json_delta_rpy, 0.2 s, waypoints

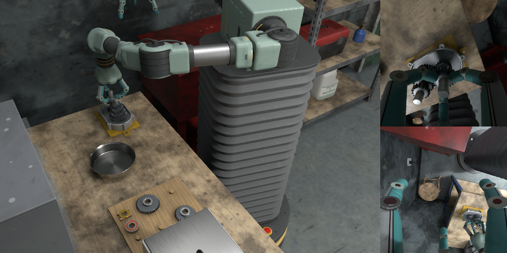R 388 -351 1187, 0 0 -100, 0 100 0, 142, tips 0 -82 147, 71 41 147, -71 41 147. L 547 -47 985, 0 0 -100, 30 -95 -1, 23, tips 0 20 131, 18 -10 131, -16 -9 131. Base. Camera 565 1104 1812, -20 -73 -65, -97 26 1

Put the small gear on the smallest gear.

{"right": {"position": {"x": -0.3, "y": 0.1, "z": 0.2}}, "left": {"position": {"x": -0.1, "y": 0.3, "z": -18.5}, "rotation": {"roll": 0.0, "pitch": -0.1, "yaw": 0.0}, "grip": 0.06, "thumb": {"thumb_x": 0.0, "thumb_y": -18.6, "thumb_z": -13.2}, "index": {"index_x": -25.2, "index_y": 14.2, "index_z": -22.6}, "middle": {"middle_x": 24.0, "middle_y": 15.0, "middle_z": -23.0}}, "base": {"forward": 0.0, "left": -0.1, "turn_left": 0.0}}
